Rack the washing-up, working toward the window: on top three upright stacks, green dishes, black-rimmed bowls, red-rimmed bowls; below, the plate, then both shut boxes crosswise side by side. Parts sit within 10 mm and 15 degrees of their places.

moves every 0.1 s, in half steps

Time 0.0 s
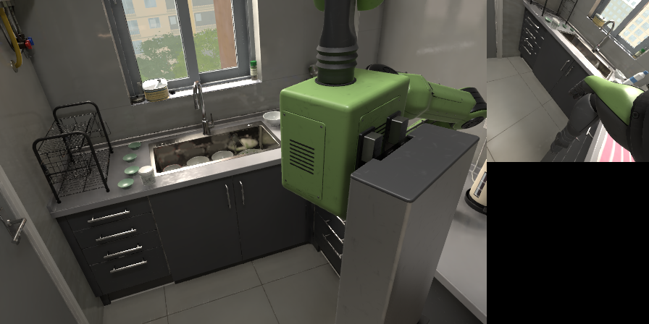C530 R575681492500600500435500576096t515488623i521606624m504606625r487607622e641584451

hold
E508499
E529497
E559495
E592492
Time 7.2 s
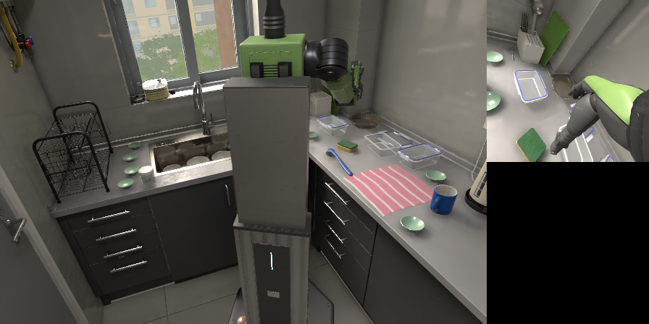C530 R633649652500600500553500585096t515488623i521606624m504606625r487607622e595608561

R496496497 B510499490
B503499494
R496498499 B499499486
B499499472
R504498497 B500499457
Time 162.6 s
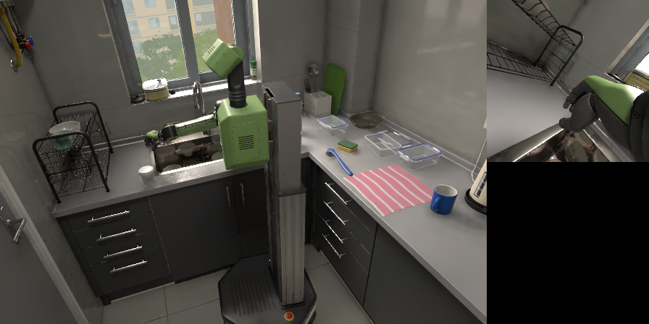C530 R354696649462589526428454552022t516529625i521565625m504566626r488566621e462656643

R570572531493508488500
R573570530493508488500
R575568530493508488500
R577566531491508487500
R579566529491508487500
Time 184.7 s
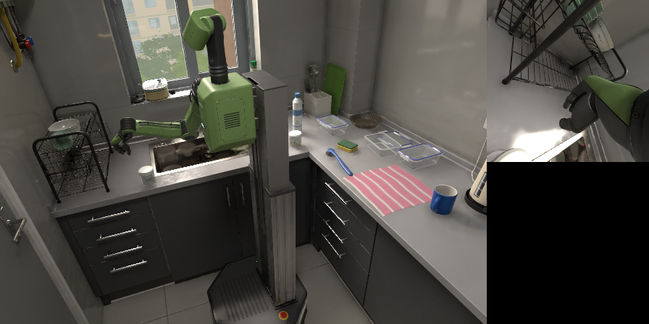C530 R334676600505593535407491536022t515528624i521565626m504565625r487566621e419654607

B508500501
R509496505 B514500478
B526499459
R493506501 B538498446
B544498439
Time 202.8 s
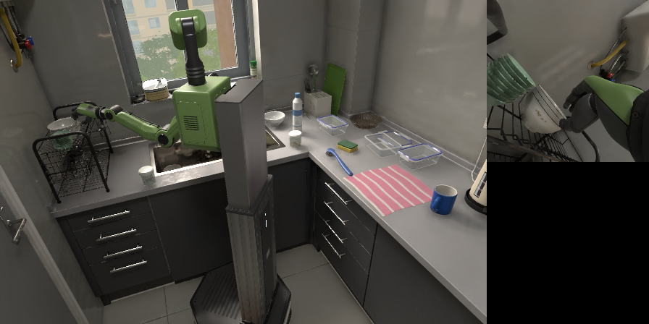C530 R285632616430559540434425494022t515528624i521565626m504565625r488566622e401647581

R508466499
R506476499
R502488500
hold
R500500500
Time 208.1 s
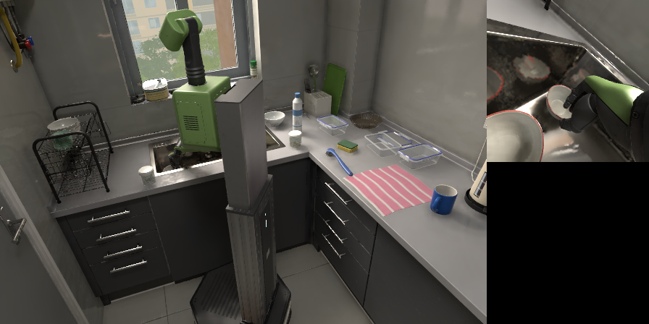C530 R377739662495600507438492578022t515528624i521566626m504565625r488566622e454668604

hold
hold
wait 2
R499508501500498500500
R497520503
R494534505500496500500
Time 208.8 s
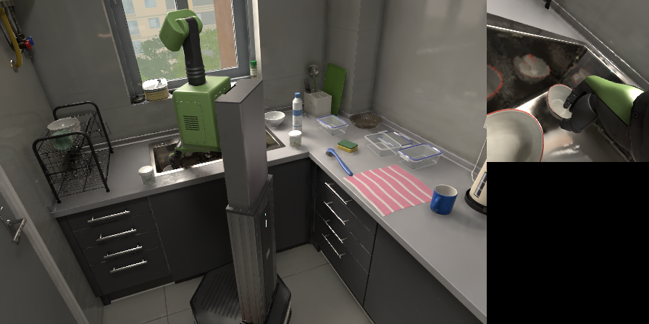C530 R377741662495600507438491578022t515528624i521566626m504565625r488566622e453668604

R493542507
R493538507500496500500
R497530505
R498520504
R500512503
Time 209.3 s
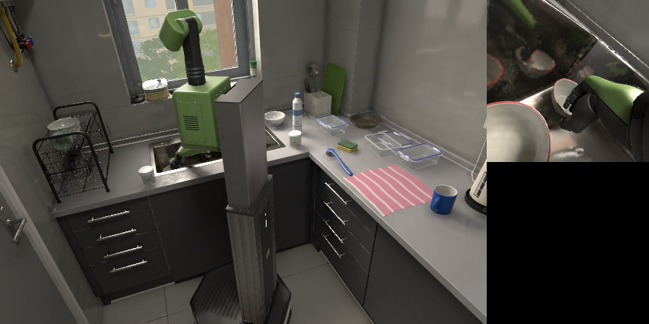C530 R375750664495600507436491576022t515528624i521566626m504565625r488566622e443665605

hold
hold
hold
Rt500505500i500494500m500495500r500495500
R500500500
Rt500505500i500494500m500494500r500495500
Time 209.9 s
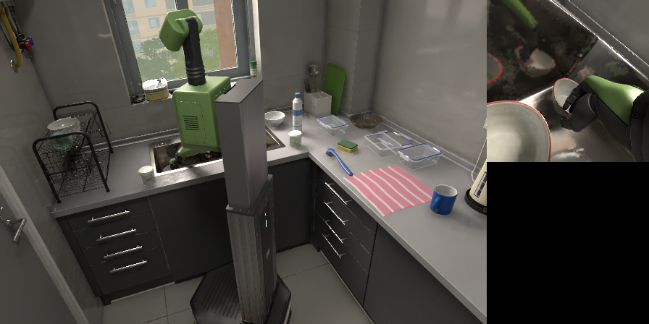C530 R375751664495600507436491576015t515532624i521562626m504562626r488563622e442665605

Rt500504500i500494500m500494500r500501500
Rt500504500i500494500m500494500
Rt500504500i500493500m500494500r500502500
Rt500505500i500494499m500499499
Rt500505500
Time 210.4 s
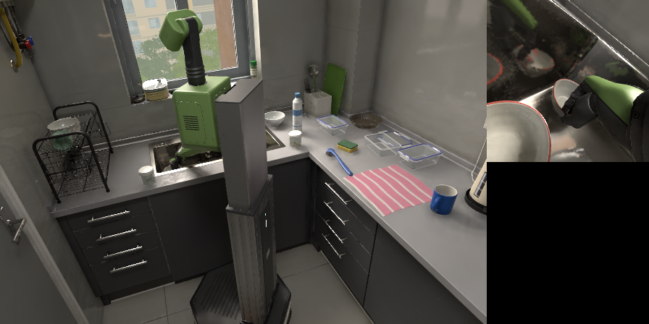C530 R375751664494600507436491576002t515537625i521554626m504554626r488564622e442665605

Rt501508497i500494497m500496498r500499500
Rt503524489i499485493m501491497r500496499
R499496499t505536479i498477488m501488495r500494498
R499490499t506539476i497476487m501488494r500494498
R499484499t505538477
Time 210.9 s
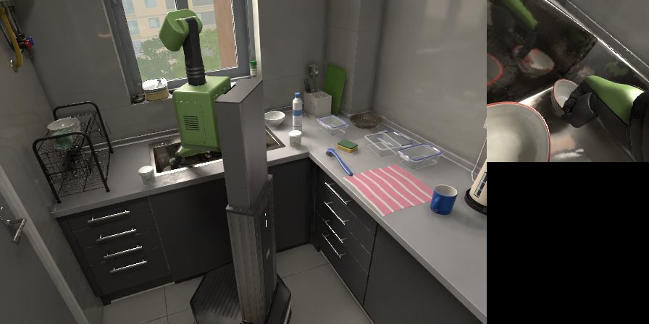C530 R375750664494600507436491576000t516540624i521552625m505553625r487559621e443665605

R499480499500502500500i498475487
R499468499m500487493
R500450497500504500500t505536478
R499426499501506501500
R500408500501508501500t504534480i498472485
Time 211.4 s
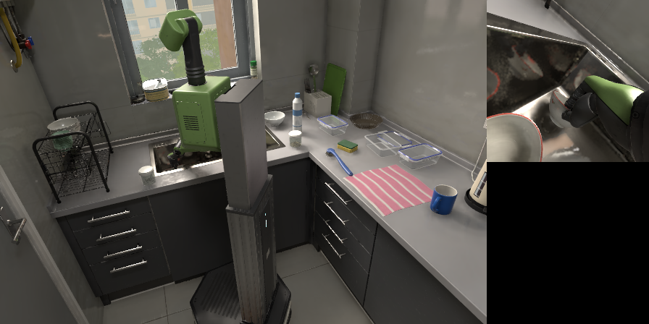C530 R375739664494600507438491578000t516543622i520554626m502553625r487558620e452667605

R500398506503510503500
R498396507504508504500
R494394511507506505500
R485396511508506506500
R474402510508502506500t502533481i497471484m503487492r501498500
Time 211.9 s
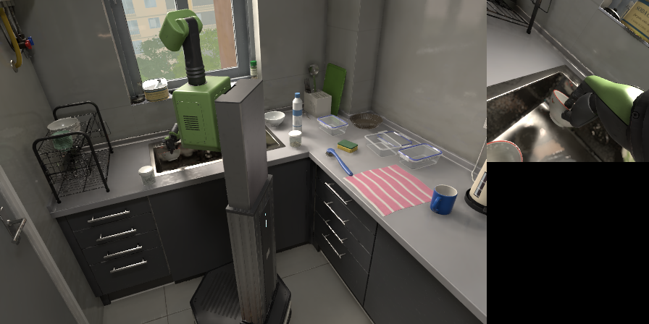C530 R374711666491599512445485582000t517543622i521554626m502552625r487558620e460665610

R461406511508498506500
R447410510508494506500
R439416509510492505500m504487492r500497499
R436422506508490506500
R432422505508490506500
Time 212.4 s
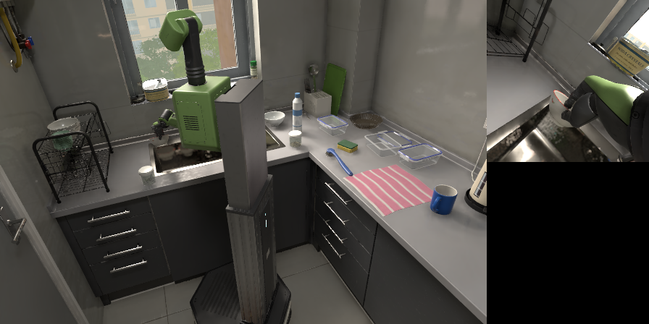C530 R359688669485597519442476577000t517542623i521554626m501552625r487557621e449661613

R430424503508488506500t501533481i497471484m504486492r501497499
R429424502510488508500
R432424499510488508500
R434422498510488508500
R434422495508488509500t499533481
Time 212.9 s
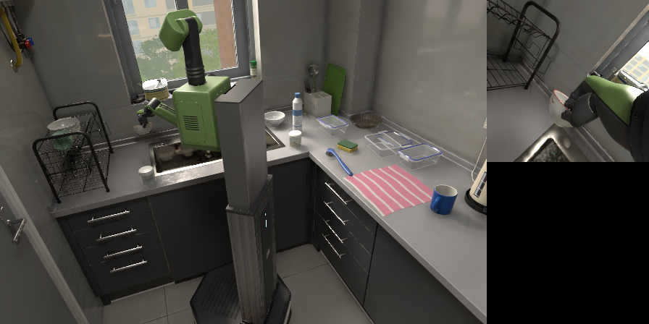C530 R341668669477594525435467568000t517542623i521554626m504552625r488557621e432655613

R434420495508490509500
R437420492507490507500
R440418493507490507500
R442416490508490509500
R442414490508490509500
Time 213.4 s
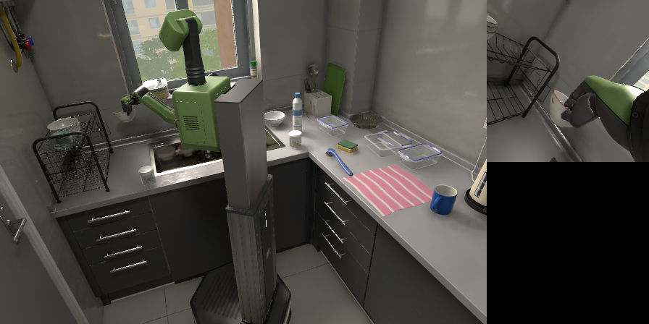C530 R323646668468591528432458559000t517542623i521554626m504552625r488557621e416644613

R443416487508490509500t498532481
R443416487508490509500
R441416486508490509500
R440416487508490512500
R438424488508490512500
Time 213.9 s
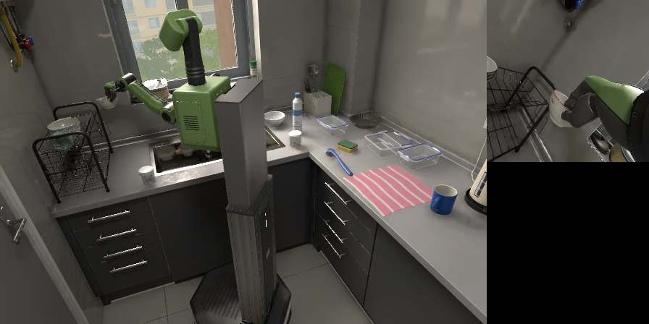C530 R307624665458586530430449550000t517542623i521554626m504552625r488557621e403630611

R438434491507490510500
R445448493505492509500
R459468496t497532482m501486491
R476484497503496503500
hold
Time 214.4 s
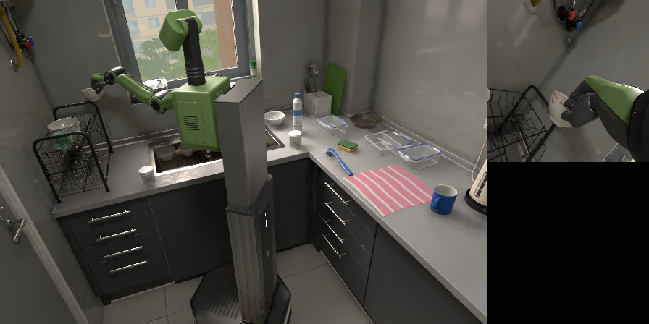C530 R294612663452582531430443543000t517542623i521554626m506552625r488557621e395616609

hold
Rm498487492
R500498500
hold
hold
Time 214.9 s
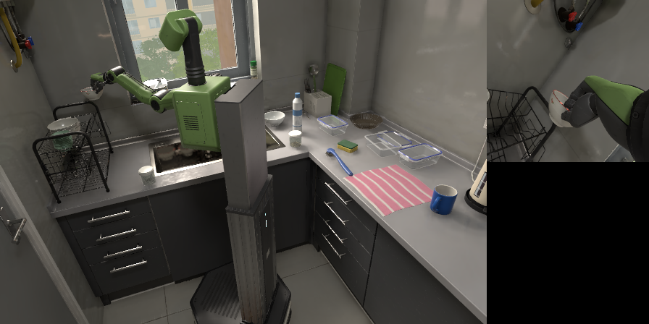C530 R293612663452582531430443543000t517542623i521553626m508552625r488557621e395615609

B503500505
B512500519
R497500497 B522501536
R489504496500500500500 B528501546
B525501541
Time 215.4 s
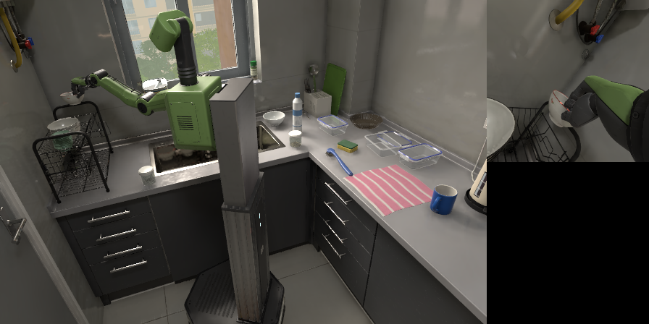C530 R270613647448582525426443536000t517542623i521553626m508552625r488557621e379615604

B515500524
Rt497532482i497472485m497486491r500497499
R522486504
hold
hold
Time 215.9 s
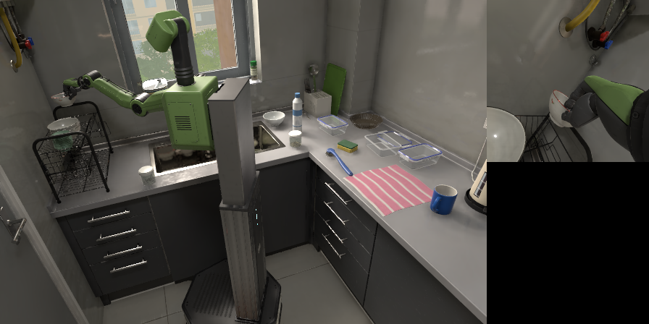C530 R266612643447582524426442534000t516541623i521553626m503552625r488557621e373616602

hold
hold
hold
R507496500
R502508499503500501500
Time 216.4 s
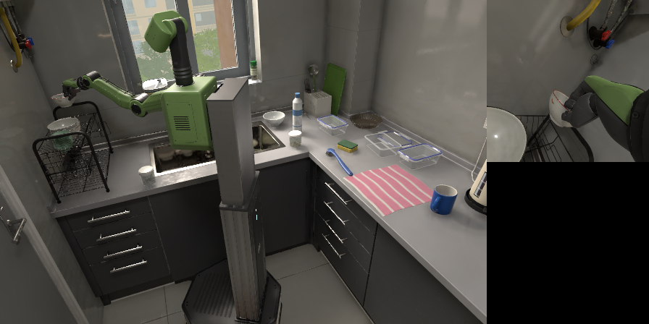C530 R266612643448582524426442534000t516541623i521553626m503552625r488557621e373616602

R497526499504498499500t497532483m502485491r501496498
R497548499508498502500
R500564500511496502500
R502580499
R501584497504498499500t497533482m500486491r500497499
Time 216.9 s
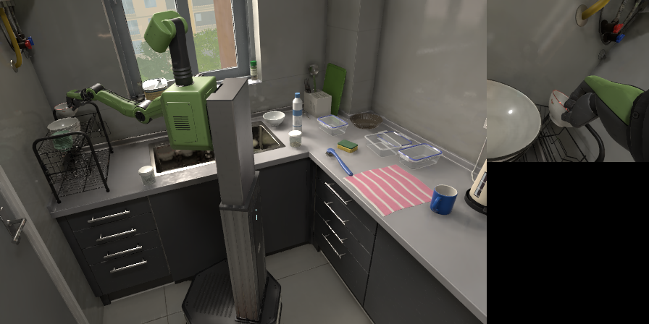C530 R265629643447580528425440528000t516541623i521552626m505551625r488556620e375624601

R501578497502498499500
R501562497
R502542499
R502528499
R500518500
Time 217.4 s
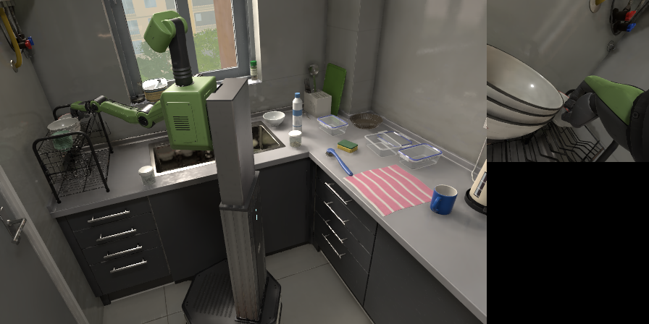C530 R265642643447580528424441527000t516541623i521552626m505552625r488556621e378630600

R500516500
hold
R502500499
hold
hold
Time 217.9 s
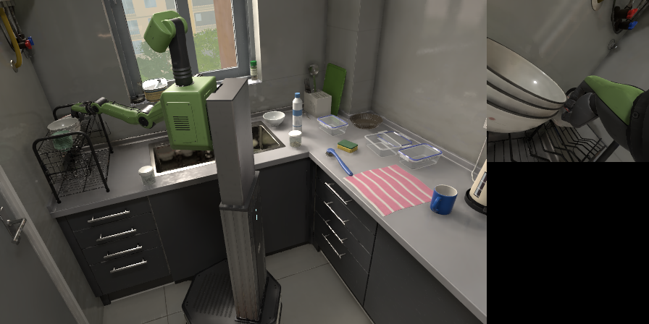C530 R265644643447580528424441527000t516541623i521552626m505552625r488556621e378630600

R500500500500500500500t498525488i498479490m500489493r500498499
Rt498509497i499493497m500496498r500499500
Rt500499500i500501500m501501500r500501500
Rt500498500i500502500m502502500r500502500
Rt500497500i500502500m501503500r500504500
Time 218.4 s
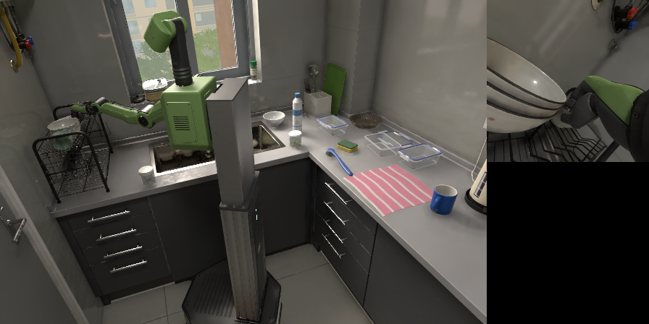C530 R265644643447580528424441527002t516538624i521555626m504554625r488558621e378630600

Rt499497500i500503500m501504500r500505500
Rt499490500i500512499m500511500r500510501
Rt499488500i500510499r500507501
Rt499493500r500502500
Rt500499500i500501500r500499500
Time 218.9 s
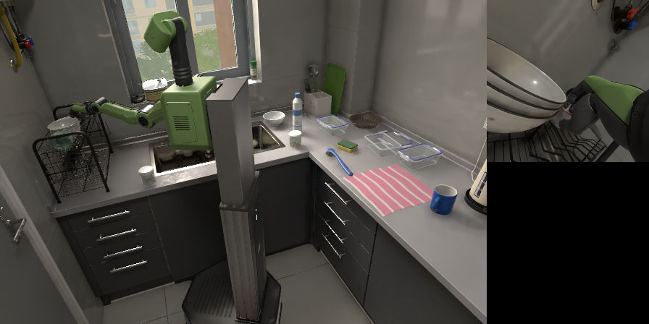C530 R265644643447580528424441527023t515527624i521565625m505565625r488566621e378630600

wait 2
R502498499
R503486498
R507472495
R511452495499500498500
R519438496498502497500
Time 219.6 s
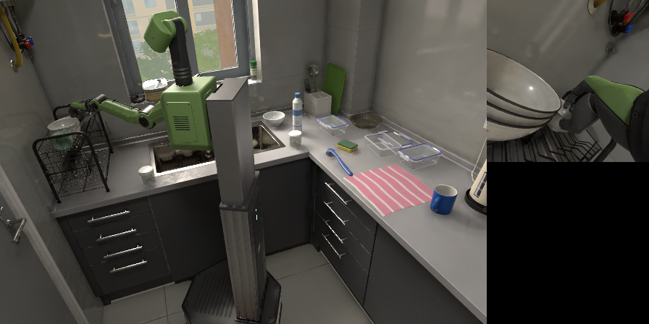C530 R267638642448581528424441528022t515528624i521565625m505565625r488566622e378631600

R537446504493506493500
R556470510485512489500
R570496513478516486500
R575516514475520485500
R578534515477522487500
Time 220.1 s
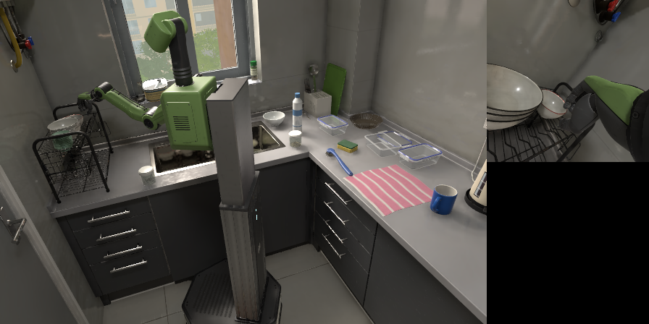C530 R282633644459589521423454544022t515528624i521565625m505565625r488566622e383635604

R577542513476524490500
R575552514475526493500
R575560517477528494500
R573570518479528497500
R570572517481528501500
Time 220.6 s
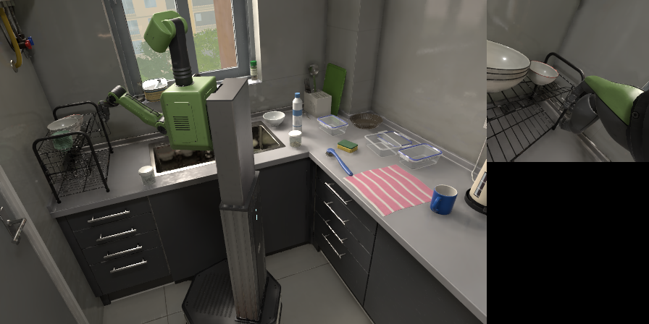C530 R303647648467594510435470570022t515528624i521565625m505565625r488566622e396647610

R567576517482528502500
R566578518483528504500
R563582518483526507500
R560582517484526509500
R560582517485526510500
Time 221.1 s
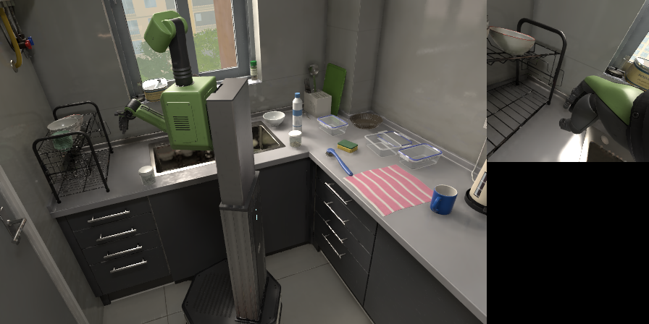C530 R320669652464593503456480588022t515528624i521565625m505565625r488566622e416657613

R560582517485524510500
R556578515486522512500
R551570514486520512500
R538554510488516508500
R526534506493510505500
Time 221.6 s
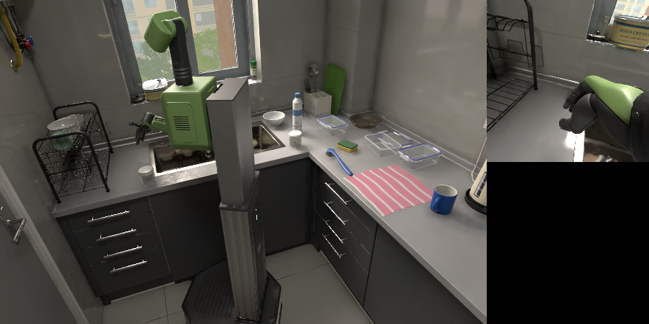C530 R333688656455589499475488596022t515528624i521565625m505565625r488566622e433662615

R512518504497504502500
hold
hold
hold
hold
B499500501
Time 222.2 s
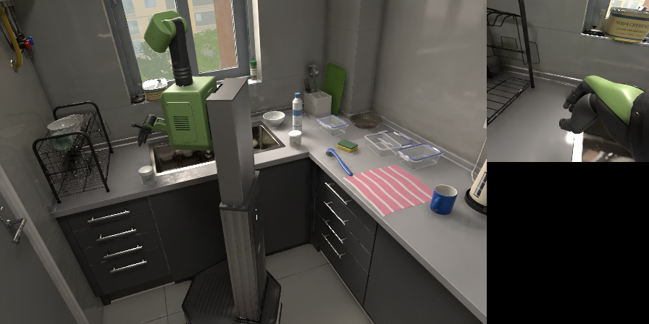C530 R335690656454589499477490597022t515528624i521565625m505565625r488566622e435662615

B494500509
B483500525
R501496497 B471499541
R504494495 B462498552
B456498560
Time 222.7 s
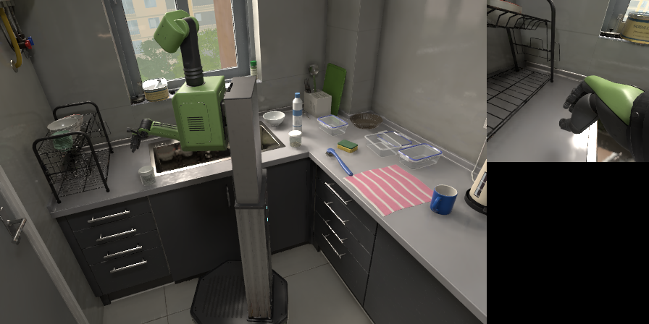C530 R330690636455589492464490593022t515528624i521565625m505565625r488566622e435662610

R502498499 B454498563
B456498562
B461498556
B469499545
B481500528
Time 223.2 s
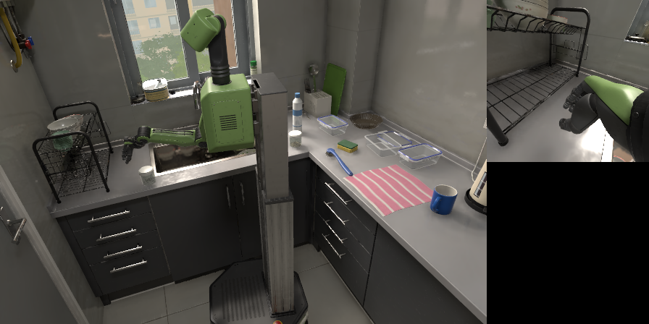C530 R331689606457589483446489584022t515528624i521565625m505565625r488566622e438662601

R499502502 B492500511
B490500498
R496504501 B477500488
B461501479
B449501472
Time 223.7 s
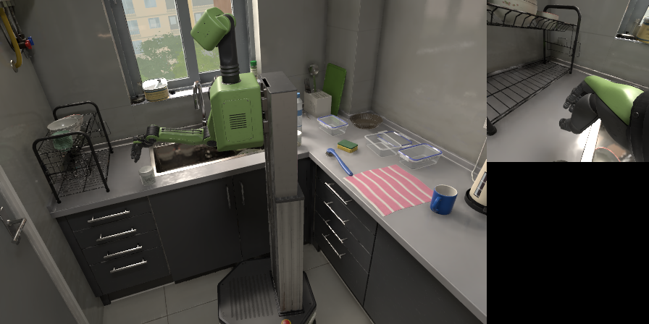C530 R346690613457589485449490585022t515528624i521565625m505565625r488566622e450662604

R513494502 B444502470
R504498501 B446501471
B454501475
B466501482
R495502498 B482500489
